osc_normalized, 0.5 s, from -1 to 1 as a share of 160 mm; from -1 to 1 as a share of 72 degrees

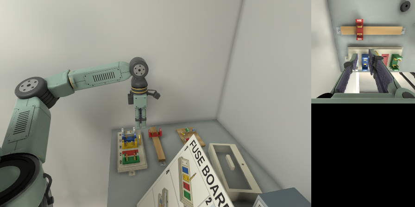R 648 201 108, 0 0 -100, -42 -91 0, 29. Base. Camera 336 -334 524, 53 71 -46, 81 -59 2

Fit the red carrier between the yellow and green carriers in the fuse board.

[0.369, -0.101, -0.140, 0.000, 0.000, 0.000, 0.51, 0.000, 0.000, 0.000]
